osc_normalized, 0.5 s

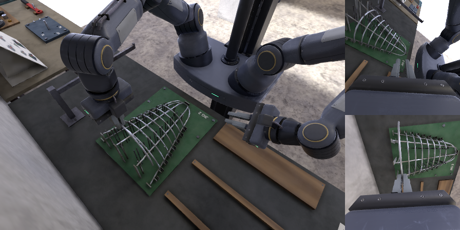R 607 -9 252, 0 0 -100, -100 0 0, 4. L 358 210 210, -7 -86 -51, -87 -20 45, 13. Base. Camera 720 299 684, -43 -40 -81, -66 75 -1

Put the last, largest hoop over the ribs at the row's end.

[0.011, 0.019, -0.438, 0.000, 0.000, 0.000, 1.00, 0.000, 0.000, 0.000, 0.000, 0.000, 0.000, 0.76, 0.000, 0.000, 0.000]
